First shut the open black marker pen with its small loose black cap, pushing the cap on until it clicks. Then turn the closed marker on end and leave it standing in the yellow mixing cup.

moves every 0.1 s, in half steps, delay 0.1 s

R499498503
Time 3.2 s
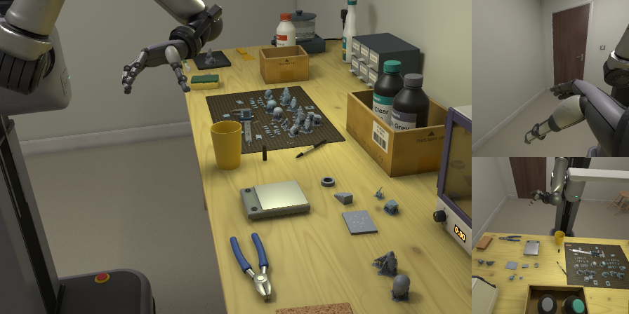C528 R461573461504554416405477481081t513490603i518589604m503590605r489590602e424511504

Rm500499500
Ri498500500m500484499r500491501
Ri496500500m500463488r500464495
Ri496500500m501452468r502446473
Ri497500500m502463463r502455456
Rm502483472r502478459
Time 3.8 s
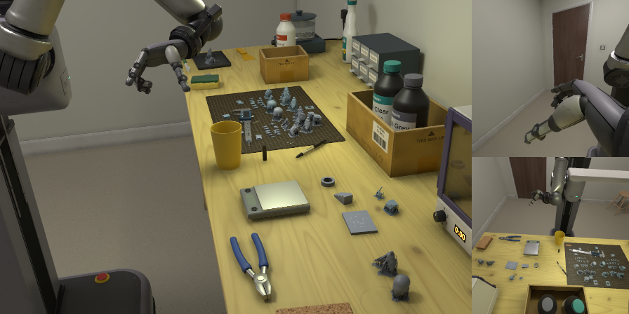C528 R461573461504554416405477481065t513490603i514589604m504546586r490544589e424511504

Rr501496477
Rm500498494
Rt500501500m500500496r500500497
R504504505500496500500t500508501i499492501
R510510512503490501500t500511498i499489497
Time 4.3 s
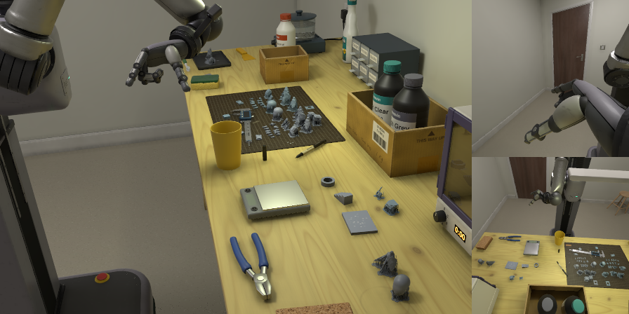C528 R461573461504554416405477481060t513490603i513589604m505537564r492533556e424511504

R525522526504478505500t500514492i500487493m500500499
R541534542507466510500t500513487i501488487
R558546555511454513500t500510488i501490489
R569556566514444517500t500511493i500490494
R575562570514438517500t501510497i501490498
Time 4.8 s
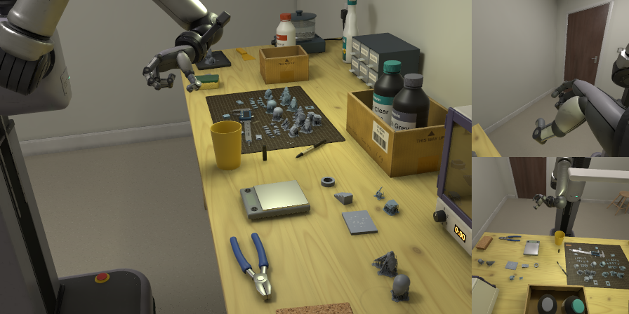C528 R468579468517558420411474462030t513510592i513568592m505537562r491533555e426512506

R578566574514436519500t500506499i500495499
R578566574516436518500i501495500
R580566573516434518500t500501500i500497500
R580566573516434518500
R582566572516434518500t501502500
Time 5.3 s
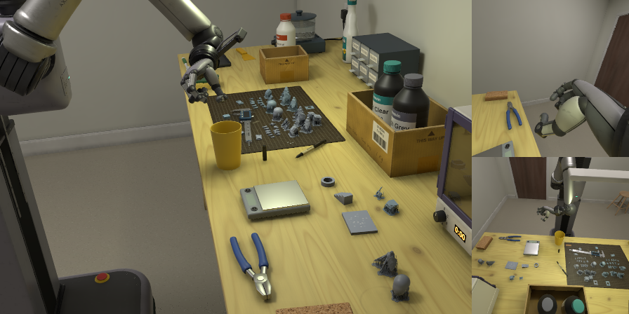C528 R484592482539569439439470427018t513517590i514559592m505537562r491533555e431518510

R582566572516434518500t500501500i500498500
R582566572516434516500t500505499i501494498m500500498r500501499e525530511
R582566572516434516500t500501500i500498500m500499500r500501500e526532509
R582566572514434517500t501506498i501495498m500500499r500500499e527534504
R584566572514434519500t500500501i499503501m500500501r500500501e530536497
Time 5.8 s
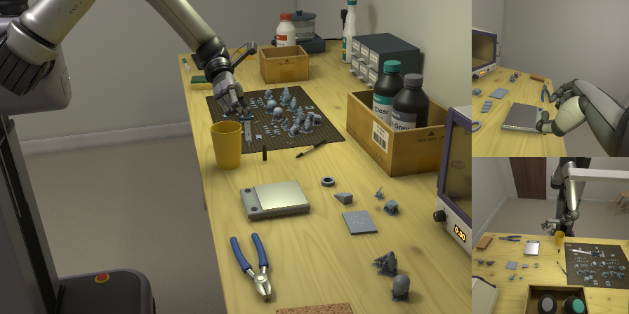C528 R501606497551579467480474406012t514521590i515555591m505536562r491534555e437523512

R585566569516434518500e533538492
R585566569516434518500t500498501
R585566569516434518500
R587566569516436516500
R587566569516434516500
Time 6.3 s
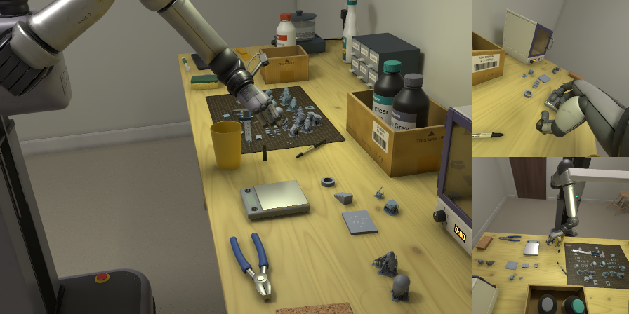C528 R518620512548588498526484405013t514521591i514558592m505537562r491534556e443531511

R586564567516436516500
R581560564514440517500
R569550551512450513500
R552536538509462510500
R535522523506476504500
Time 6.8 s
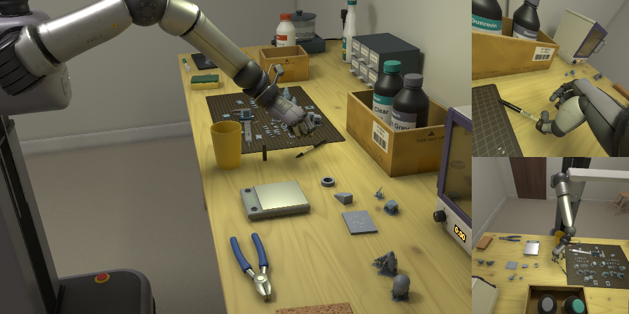C528 R533632525533591523562497421013t514521591i514558592m505537562r491534556e451545506

hold
R508502504502494499500
hold
hold
R498498501
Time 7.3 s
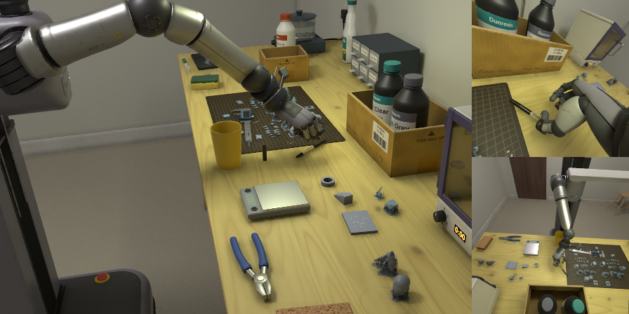C528 R537634527530591528568500427013t514521591i514558592m505537562r491534556e453550504

hold
hold
hold
R497496503
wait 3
R496498501
R497506503
R497518503
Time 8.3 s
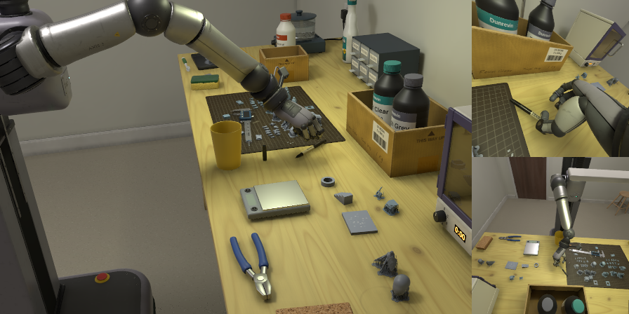C528 R536634528530591528568500427013t514521591i514558592m505537562r491534556e453550504

R496536506
R496548508
R494554508500498500500
R496548508
R497536505
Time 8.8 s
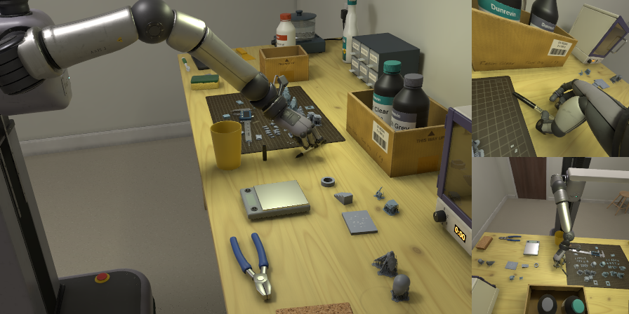C528 R536641529530591528568500427013t514521591i514558592m505537562r491534556e454555506

R497524503
R499512503
hold
hold
hold
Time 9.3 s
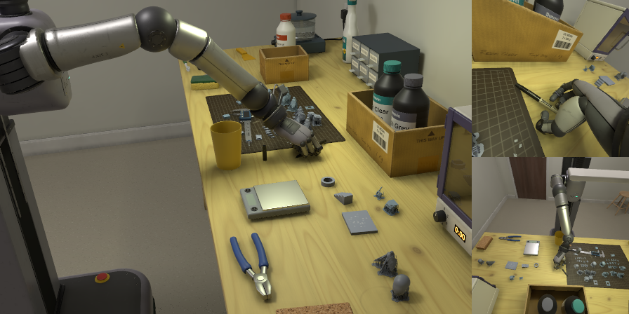C528 R536646529530591528569500427013t514521590i514558591m505537562r491534556e454559507

Rt500504500i500496500
Rt500505500
Ri500495500
Ri501495500
Ri501495500
Rt500502500i501495500
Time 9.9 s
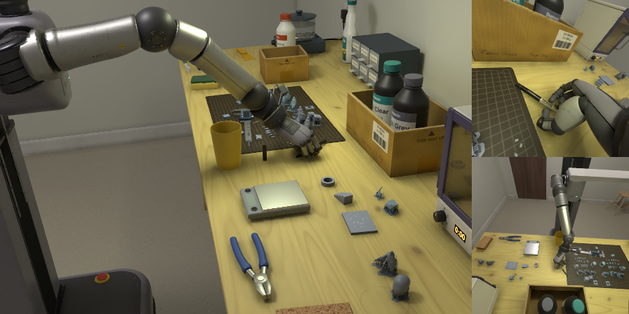C528 R536646529530591528569500427007t515525590i515553591m505537562r491534556e454559507

Rt500502500i500495500
Rt500503500i500495500
Ri500495500
Rt500499500i500499500
Rt500501499i501498499m500500499r500500499
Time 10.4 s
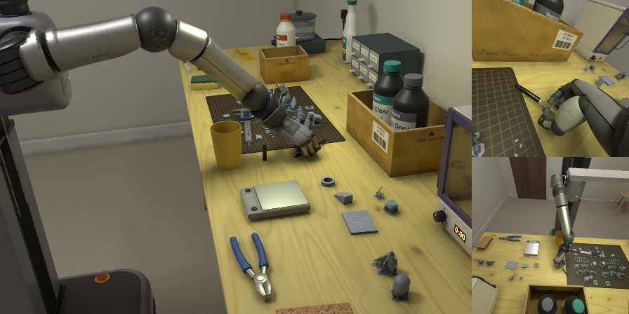C528 R536646529530591528569500427001t515527590i516546592m505537562r491534556e454559507

Rt500504498i501497497m500500497r500500497
hold
Rt500505498i500496498m500500497
Rt500503500i500498500m500500497r500500498
R498496501t500502500i500499500r500500498
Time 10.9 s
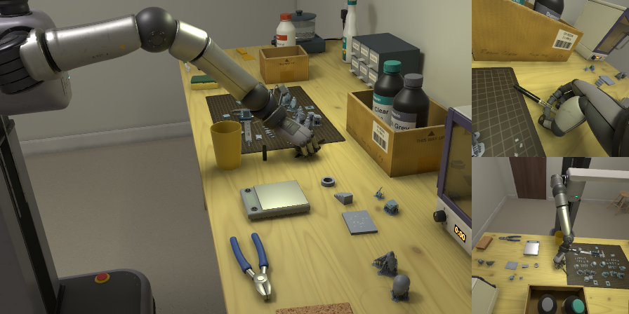C528 R536646529530591528569500427000t515528589i516545591m505537559r491534553e454559507

R498492501m500500498r500500498
R497488499r500501498
R499482496500496500500i500498499r500501499
R497480490500488500500
R497482484500480500500
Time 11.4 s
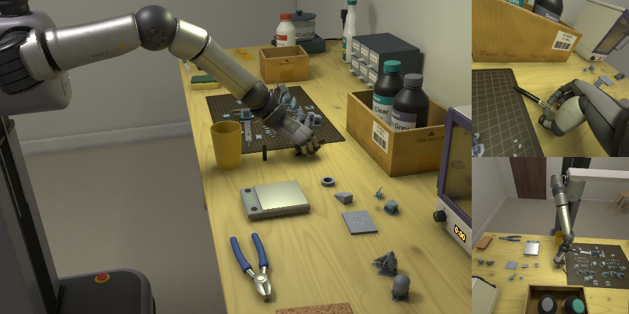C528 R536645529530591528569500428001t515528590i516546591m505537556r491535550e454558507

R498484475500470500500
R498490469500464500500
R498494467500460500500
R496498468500460500500
R495502472500464500500
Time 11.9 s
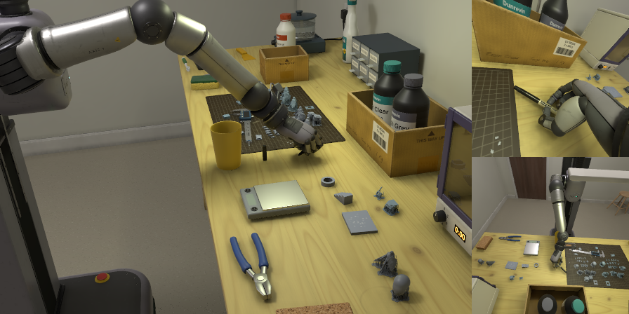C528 R536642525524591533581500442001t515528590i516546591m505537556r491535550e454553501

R495506478500472500500
R495512485500482500500
R496514493500490500500
R497512497
R498510501
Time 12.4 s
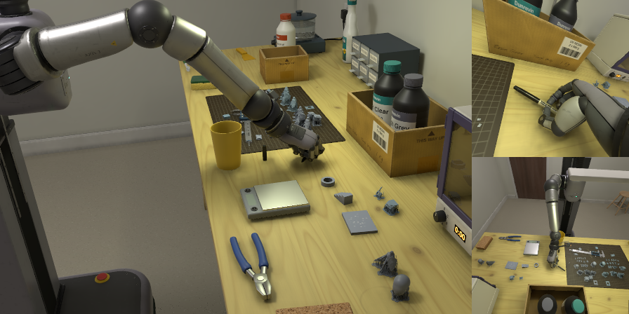C528 R535644520517591537591500458001t515528590i516546591m505537556r491535550e455554494

hold
hold
hold
hold
Rt500501500i500499500
Rt500501500i500499500
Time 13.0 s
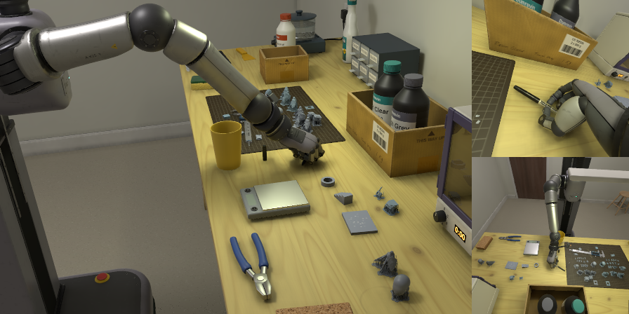C528 R535646520517591537591500458001t515528590i516546591m505537556r491535550e455555493

Rt500498500i500502500
Rt500497500i500503500
Rt500495500i499504499
Rt500494500i499508500m500500502r500500501
Rt500497500i499507500m500500504r500499503
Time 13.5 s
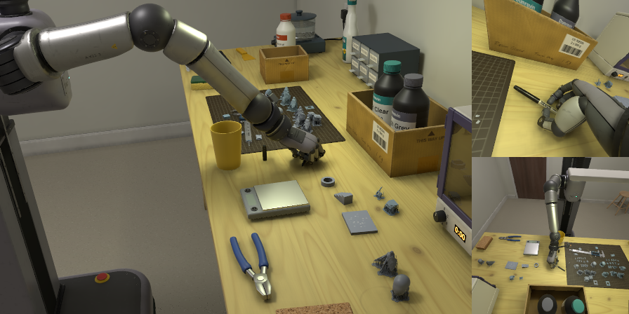C528 R535646520517591537591500458005t515525590i515549592m505537556r491535550e455555493

Ri499506500m500500504r500499504
Rm500500504r500499504
Ri500501500
R498494501
R498490501r500500501
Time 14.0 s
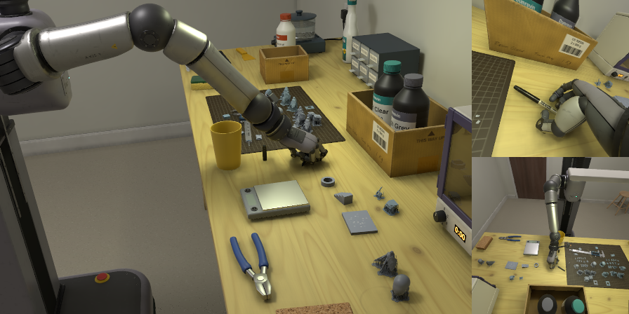C528 R535646520517591537591500458012t515522590i514556591m505536562r491534555e455555493

R496480501500498500500
R492470501500494500500
R482460497502488499500
R471454495506478500500
R458454494510468499500
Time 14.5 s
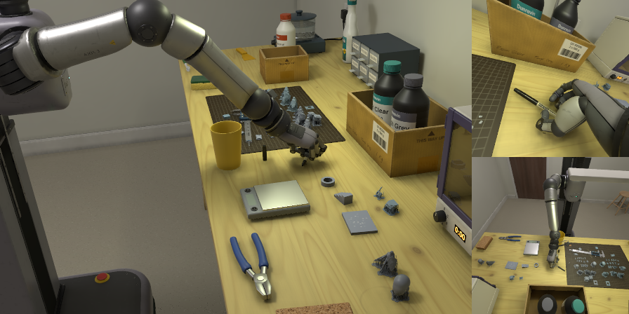C528 R534642520516591538592500460012t515522590i514556591m505536562r491534555e454551492

R448458496512460498500
R440464496514454498500
R438470497514452498500
R438476497514450498500
R436484495515450500500
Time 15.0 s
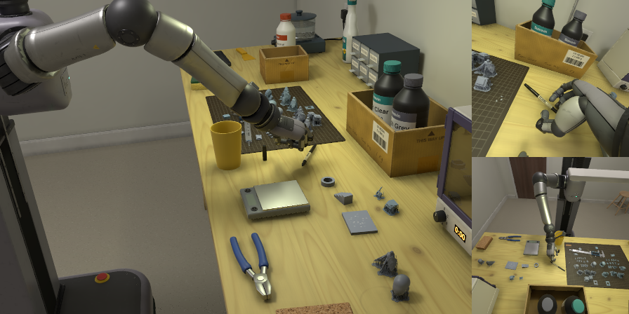C528 R524635519506588547599501485012t515522590i514556591m505536562r491534556e450547473

R438490497515452500500
R442498496515454500500
R451502497512460498500
R461506498508470499500
R474504498506480500500
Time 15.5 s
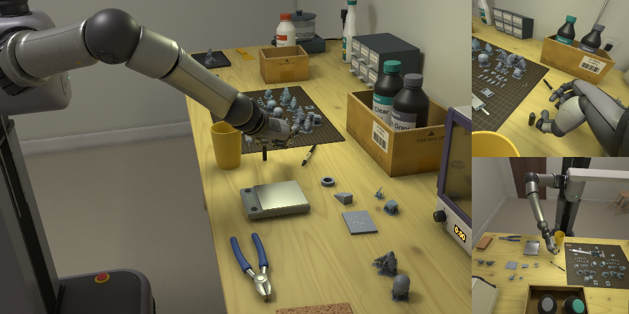C528 R512633518490583555599501517012t515522590i514556591m505536562r491534556e445551459

hold
R494500500
hold
hold
hold
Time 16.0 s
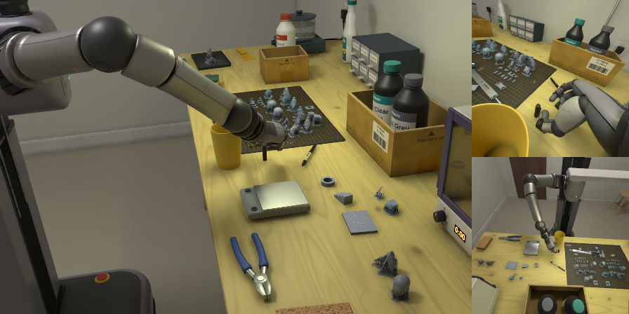C528 R509634518485582556597500525012t515522590i514556591m505536562r491534556e443553457

hold
R498506507
R496516514
R494530521
R493536525
R493534523
R493526519
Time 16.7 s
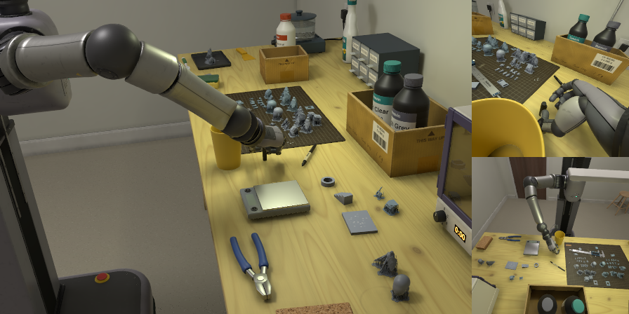C528 R509638521485582556597500525012t515522590i514556591m505536562r491534556e445556457

hold
hold
hold
hold
Rt500504500i500496500
Rt500505500i501495500
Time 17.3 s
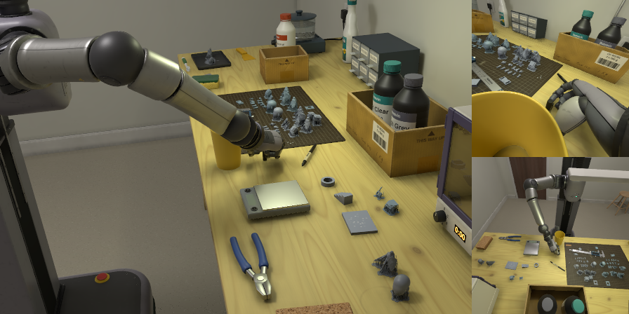C528 R508641523485582556597500525012t515522590i514556591m505536562r491534556e446559457

hold
Ri501495500
Ri500495500
Rt500501500i500495500
Rt500502500i500495500
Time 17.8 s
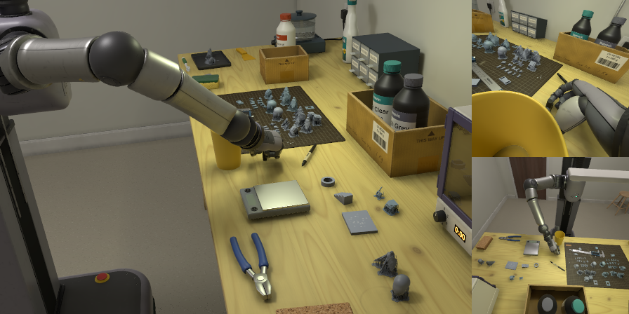C528 R508641523485582556597500525003t515527590i515550592m505536562r491534556e445559457

Rt500498500i500499500
Rt500501499i500498499r500500499
Rt500504498i501496497m500500497r500500497
hold
Rt501505498i501495498
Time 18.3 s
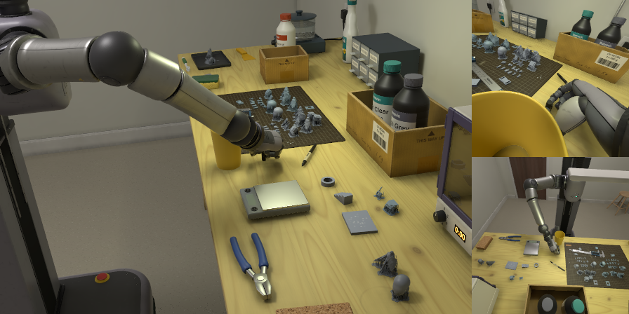C528 R508641523485582556597500525002t515527590i515547592m505536561r491534555e445559457

R499498503m500500497r500500498
R499494503r500500498
R499490503m500500497r500500498
R503482503499502498500t500505498m500500497r500500498
R510476505499506498500
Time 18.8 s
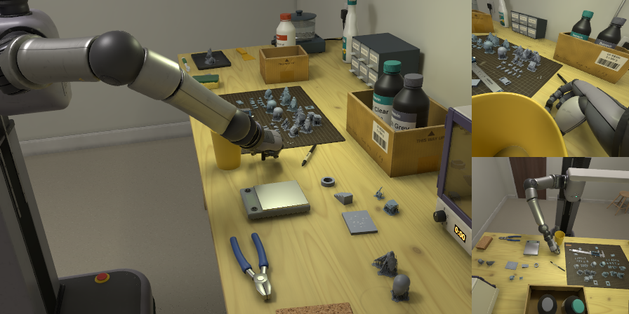C528 R508640523485582556597500525001t515528590i516546592m506537557r491534551e445559458

R528474510500514500500m500500498r500501498
R547476516500522500500
R568486522500530500500
R577496526500536500500i501495497m500501499r500501498
R569508524500532500500
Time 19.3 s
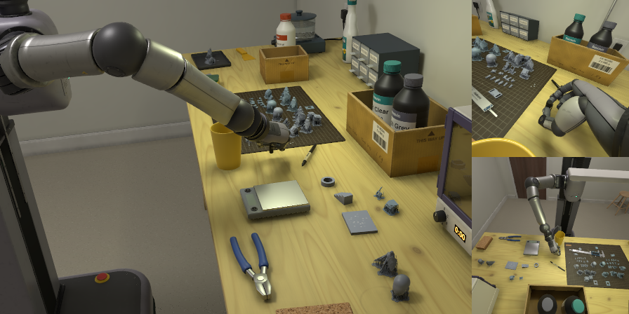C528 R515636525491582557599500515001t515528590i516546592m506537554r491535549e447556462

R552516519500526500500
R531520513
R514520506
R505516503
R501510502
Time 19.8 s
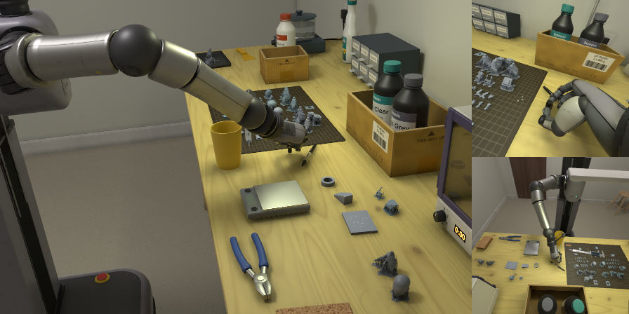C528 R525639528500582558600500500002t515528590i516546592m506538553r491536547e451560470

hold
hold
hold
Rt501504499i501496498
Rt500501500i500499500
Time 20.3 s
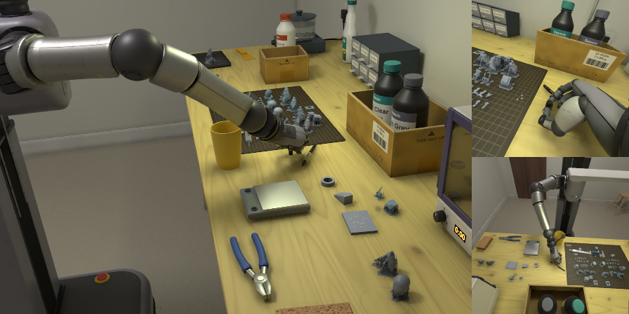C528 R525641528500582558600500499002t515528590i516546592m506538553r491536547e452561470

Rt500499500i500501500
Rt500498500i500502500
Rt500496500i500504500
Rt500495501i500505500
Rt499493500i498510500m500499504r500499504
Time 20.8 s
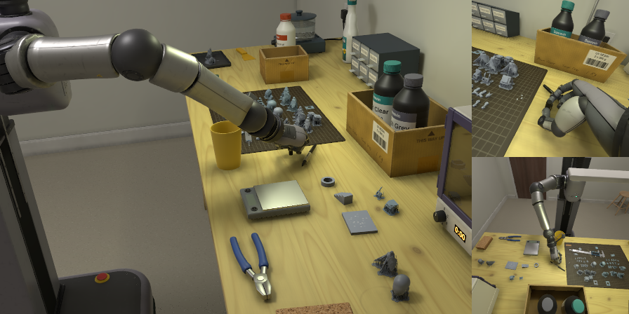C528 R525641528500582558600500499005t515526590i516548592m506538553r491536547e452561470

Rt499497500m500500505r500498505
Rm500500505r500498506
Rm500500505r500499505
Rm500499504
R498488501
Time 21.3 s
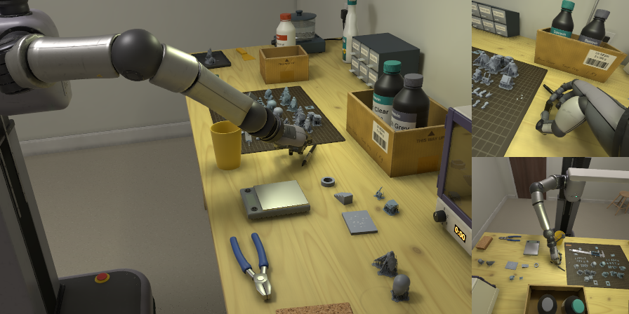C528 R525641528500582558600500499014t514521590i514558592m506537559r491533553e452561470

R498478501
R499462503m500500501r500500501
R497452503
R499452503
R498458501
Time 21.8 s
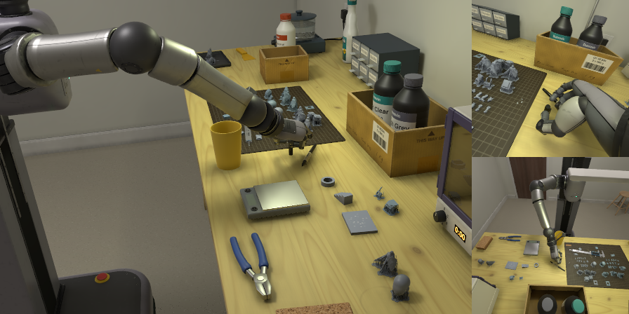C528 R525637528500582558600500499014t514521590i514558592m506536562r491533555e451557470

R498472501
hold
hold
hold
hold
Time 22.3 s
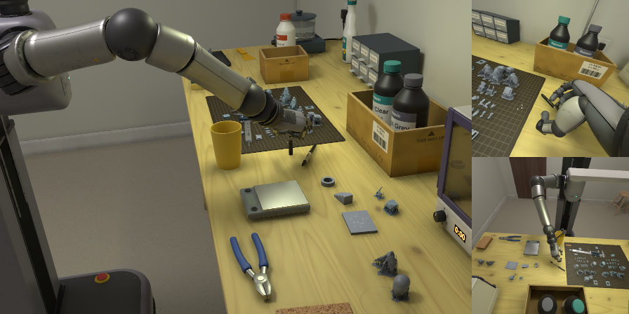C528 R525631528500582558600500499014t514521590i514558592m506536562r491533556e450552471

Rt504503503i503495502m499496501r500497502
Rt505509504m499500505r500500506
Ri502494502m499500505
Rt502506503i501494502m500501506r500501506
Rt501502503i501494501r500500505
Rt500500503i501494501m500499504r500499504
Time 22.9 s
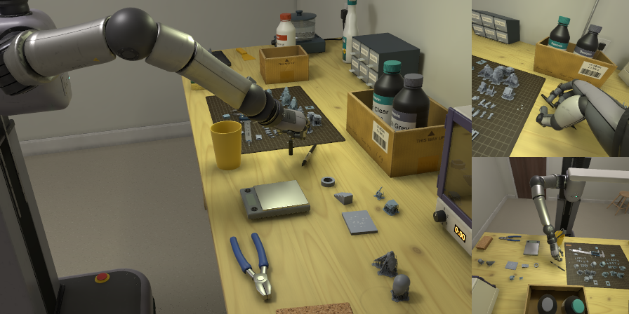C528 R525631528500582558600500499002t518529595i517552595m505535568r491533562e450552471

Rt500499503i500494501m500499504r500499504
Rt500498503i500495501r500499503
Rt500498503i500497501m500499504r500499503
Rt500497503i500500502m500499504r500499503
Rt499498503i500501503m500499504r500499503
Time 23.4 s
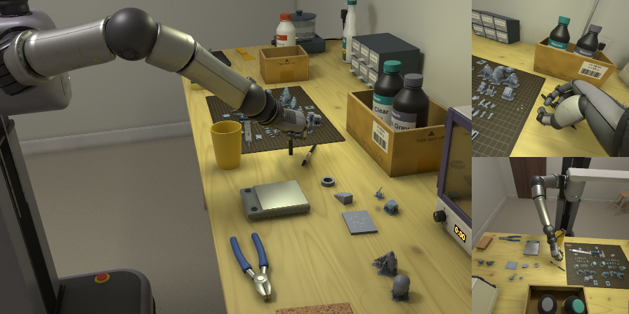C528 R525631528500582558600500499000t518527600i518544597m505534574r492531568e450552471

Rt499498502i500502502m500499504r500499504
Rt499498502i500503503m500500504r500499504
Rt500497502i500503503m500500504r500499504
Rt500496502m500500504r500500504
Ri500503502m500500504r500500504
Ri500504502m500500504r500500504
Ri500504502m500501504r500500504
Ri500503502m500501504r500500504
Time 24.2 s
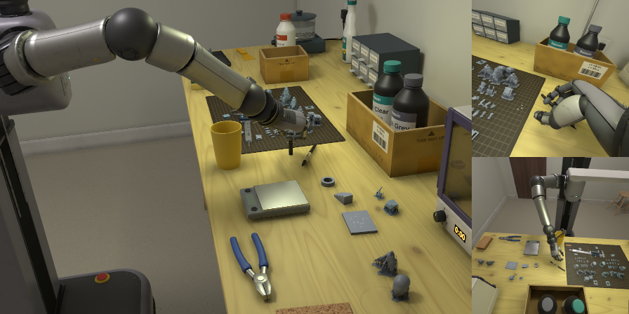C528 R525631528500582558600500499008t517521604i518551603m505533585r492530578e450552471

Ri500503501m500501504r500501504
Ri500502501m500501504r500501504
R499498503497500499500m500501504r500501504
R497498503491498497500m500501504r500501504e497492505
R496496506481494493500m499501504r500501504e501490508
R494494508467488488500m499501504r500501504
R491492511451482484500m499502504
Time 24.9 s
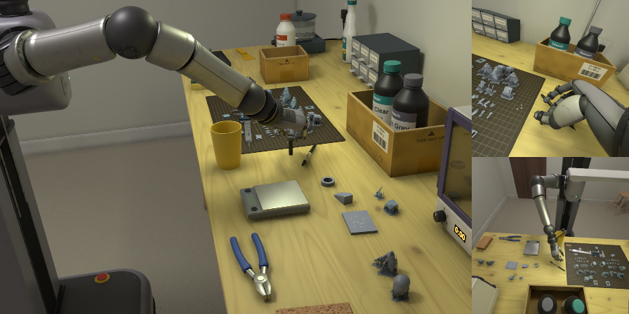C528 R525631528501584555600498500012t517521605i518555605m504535593r492531586e451552472

R488492516437478480500
R489490518429474476500
R487492519424474474500e501460569
R489490518422472472500e499462576
R487492517422472472500
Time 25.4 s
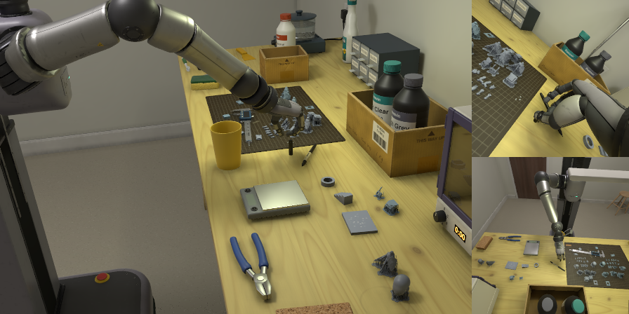C528 R524631530508598519598488517013t517521605i518555605m503537597r492532589e451545480

R487492517422472472500
R487494517422474472500
R487496517422474472500
R487498517420474473500
R487498517423474474500
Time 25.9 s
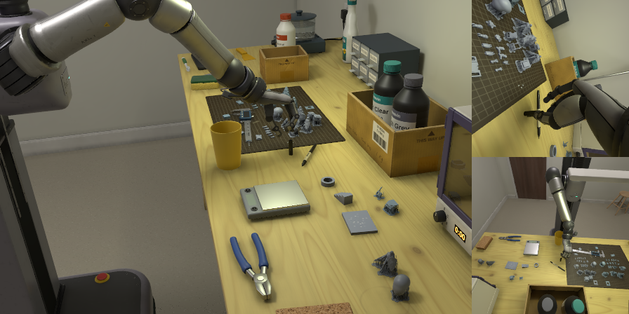C528 R522630531527592471590487542013t517521605i518555605m503537597r492532589e450540497

R488498514427474475500e488510581
R489498512436478478500e491516564
R490498509450482482500e494516546
R494498506465488488500
hold
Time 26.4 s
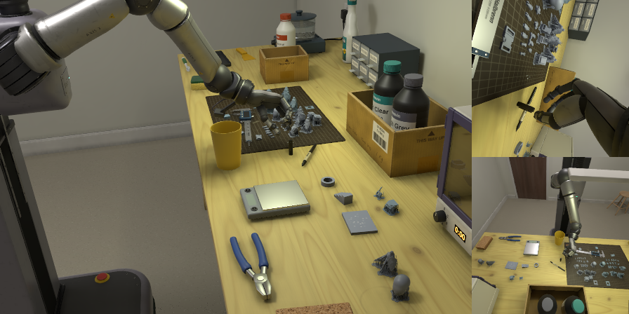C528 R521629532547564440580497560013t517521605i518555605m503537597r492532589e448541513

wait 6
R498500501
hold
hold
hold
R501504496t500499500
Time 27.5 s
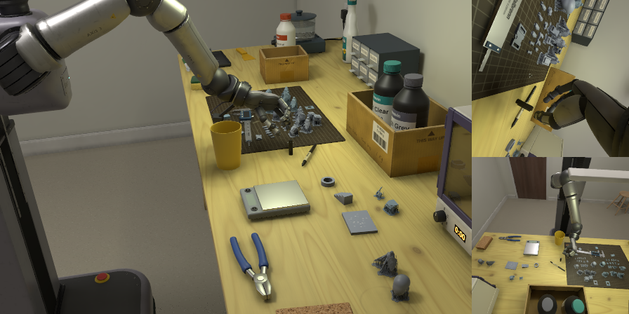C528 R521629533551558436578500562013t517521605i518555605m503537597r492532589e447542515

R505512490
R509522482
R512530479
R512530479
R511526482
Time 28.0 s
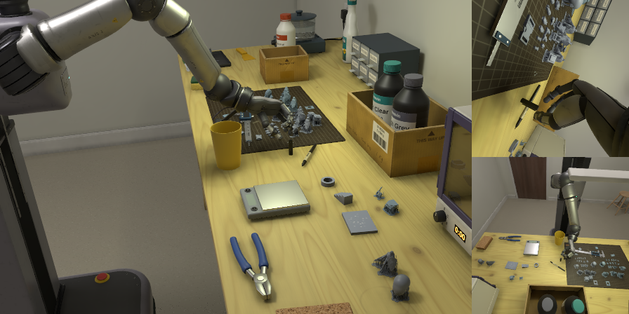C528 R522632530551558436578500562013t517520605i518555605m503537597r492532589e449544515

R508520487
R506514492
hold
hold
hold
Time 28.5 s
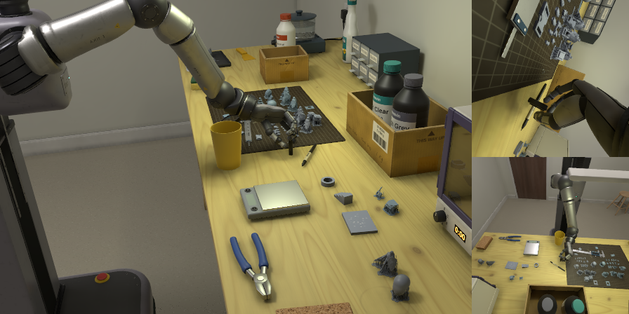C528 R524636528551558436578500562013t517520605i518555605m503537597r492532589e450548514

hold
Rt499503501i501498500
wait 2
Rt500505500i500498500
Rt500506500i499498500
Rt500507499
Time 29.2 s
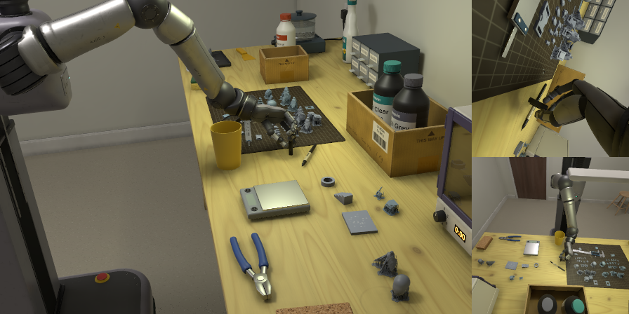C528 R524636528551558436578500562008t517524605i519552605m503537597r492532589e450548514

Ri500498500
Ri500497500
hold
Ri500496499
Rt501502500i500495498
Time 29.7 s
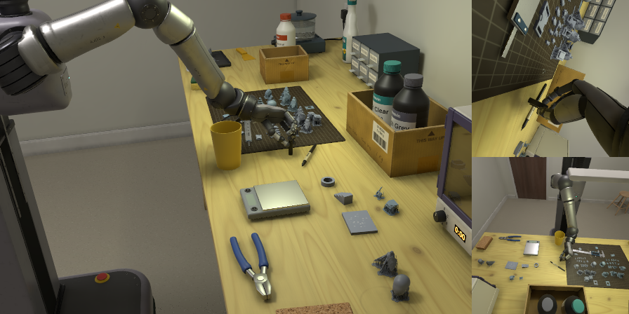C528 R524636528551558436578500562002t517529605i518550606m503537597r492532589e450548514

Rt501503500
Rt501504500
Rt501505499
Rt501506499
R498494501
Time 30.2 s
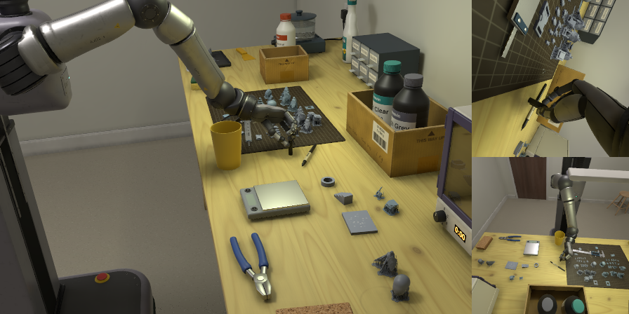C528 R524636528551558436578500562001t517529606i518548605m503537597r492532589e450548514

R497486499
R497476497504502499500
R498470494508504499500
R500470485521512502500
R501476477533520504500
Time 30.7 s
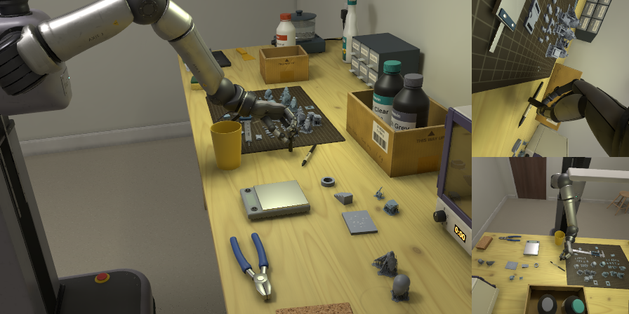C528 R524633527550559437579498561001t517530606i518549605m503537597r492532589e450546513

R502484466548528506500
R504492459557532509500
R502496453562536510500
R504498453564538509500
R501498451566538508500e504502402
